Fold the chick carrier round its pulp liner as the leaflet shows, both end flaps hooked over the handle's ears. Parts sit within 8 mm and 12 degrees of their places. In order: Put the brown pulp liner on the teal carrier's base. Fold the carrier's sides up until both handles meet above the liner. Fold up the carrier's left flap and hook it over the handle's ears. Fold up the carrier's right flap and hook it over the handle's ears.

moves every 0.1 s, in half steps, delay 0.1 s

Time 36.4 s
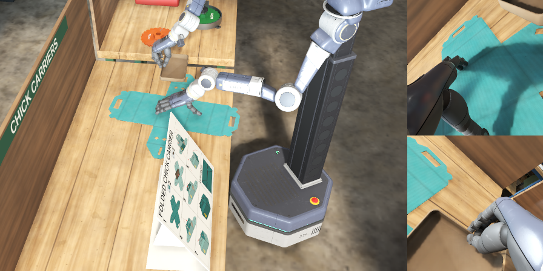C544 R465812688500600500400500503000t515537624i521550626m504550624r487549621l473549609e514722752 L484830629499600500599501484096t515536606i521370607m504370609r487369604l469375583e584779596

L524504516m500501500
L533502523500496500500
L542502528500494500500
L550502532500494500500
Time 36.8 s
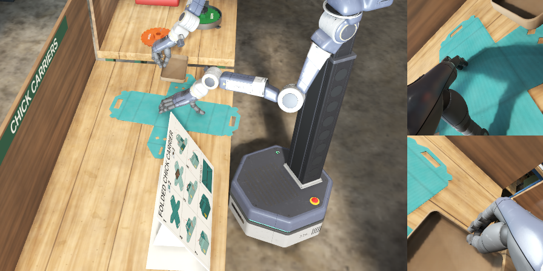C544 R465812688500600500400500503000t515536625i521550625m504550623r487549622l473549609e514722752 L489831632499600500599501486096t515536606i521370607m504369608r487369604l469375583e588781598

L553502535500494500500
L552502537500492500500
L552502537500492500500
L554502536499494498500t500500501
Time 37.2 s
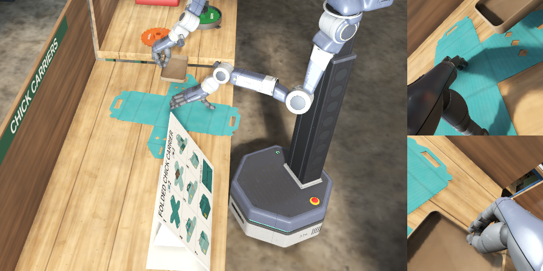C544 R465812688500600500400500503000t515536625i521550625m504550623r487549622l473549609e514722752 L499831639498600500600502491096t515536606i521370607m504369608r487369604l469375583e597786602

L552502537499494498500
L552502537500494500500
L552502537500494500500
Rt502513496i500492497m500498499 L551502535500494500500
